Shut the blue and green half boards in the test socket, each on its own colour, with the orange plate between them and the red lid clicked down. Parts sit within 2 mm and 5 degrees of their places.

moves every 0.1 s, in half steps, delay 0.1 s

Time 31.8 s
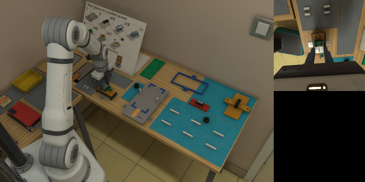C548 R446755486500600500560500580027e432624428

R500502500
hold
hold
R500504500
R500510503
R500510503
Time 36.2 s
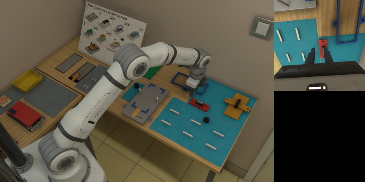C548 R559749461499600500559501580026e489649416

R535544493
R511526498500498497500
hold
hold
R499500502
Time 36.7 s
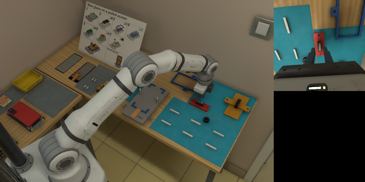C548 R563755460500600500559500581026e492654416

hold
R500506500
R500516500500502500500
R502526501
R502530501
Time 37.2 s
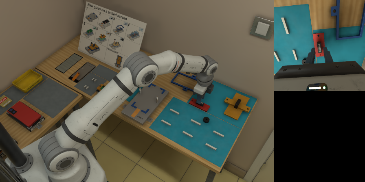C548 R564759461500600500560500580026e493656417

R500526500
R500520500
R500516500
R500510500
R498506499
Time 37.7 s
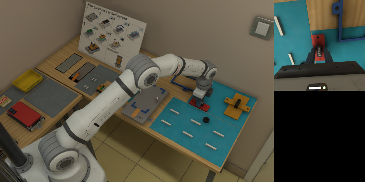C548 R564764461500600500560500580026e494659418

hold
R500500500
hold
hold
R500498500500500500480
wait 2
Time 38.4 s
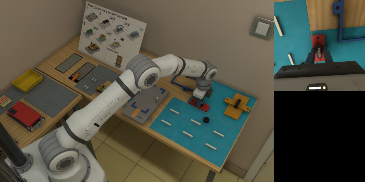C548 R564764461500600500560500580019e495659418

hold
hold
hold
R500484500
R498456499
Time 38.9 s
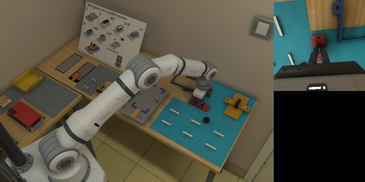C548 R564764461500600500560500580013e495659418

R487428501
R467416506
R442424513
R421446518
R407468520
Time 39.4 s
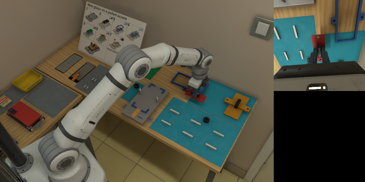C548 R555746463500600500560500580013e487647416

R399486521
R396496522
R398498523
R398498523
R398500523
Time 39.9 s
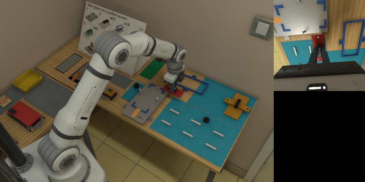C548 R525743469501600500560500580013e468631417

R396500522
R396500522
R398498523
R398498523
R398500523
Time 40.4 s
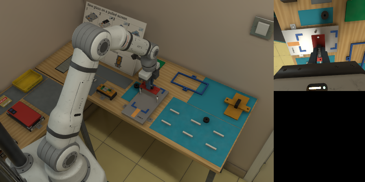C548 R497743475501600499560500580013e454624418

R396500522
R398498523
R398498523
R398500523
R396502522500500503500
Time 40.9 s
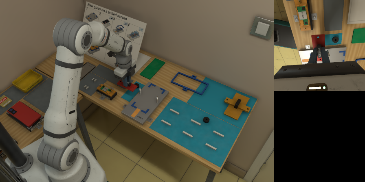C548 R469743481501600499560500580013e441620419

R398506523
R403516522
R421526518
R450534511
R478530504
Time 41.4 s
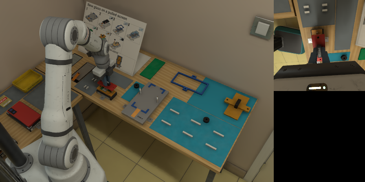C548 R447749486500600500559500580013e432621424

hold
R500502500
hold
hold
R502502501
R502504501
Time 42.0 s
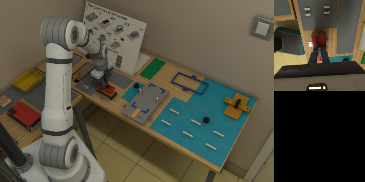C548 R446751486500600500560500580013e432622426

R500508500
R500510500
R500510500
R500512500
R500512500
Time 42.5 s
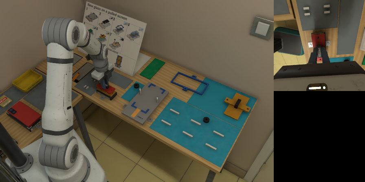C548 R446753487500600499560500580013e432623428

R500512500
R500512500
R500518500
R500524500
R500528500
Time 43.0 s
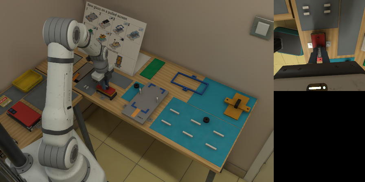C548 R446755486500600500560500580013e432624429

hold
hold
hold
R500516500
R500506500
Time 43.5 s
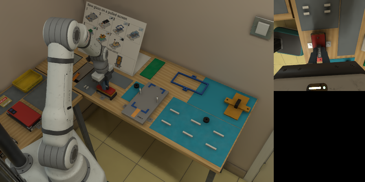C548 R446755486500600500560500580013e432624429

R500502500
R500498500
R500496500
hold
hold
R500498500
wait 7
R500500500500500500513
hold
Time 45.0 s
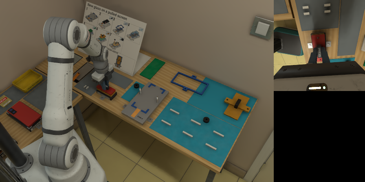C548 R446755486500600500560500580013e432624428

hold
hold
hold
hold
R500496500
R500484500
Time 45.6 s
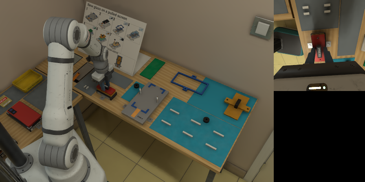C548 R446755486500600500560500580026e432624428

R498466499
R498442499
R498426499
R500422500
R501432498
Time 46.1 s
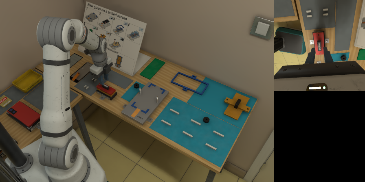C548 R446741487500600500560500580026e431619421

R500452500
R500472500
R500488500
hold
hold
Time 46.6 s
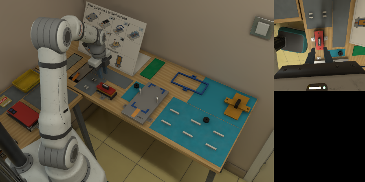C548 R446732487500600500560500580026e429615415

hold
hold
hold
hold
hold
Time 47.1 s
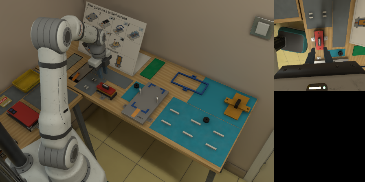C548 R446732487500600500560500580026e429615415

hold
hold
hold
hold
hold
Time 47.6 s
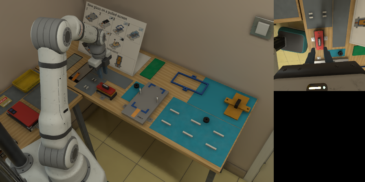C548 R446732487500600500560500580026e429615415

done
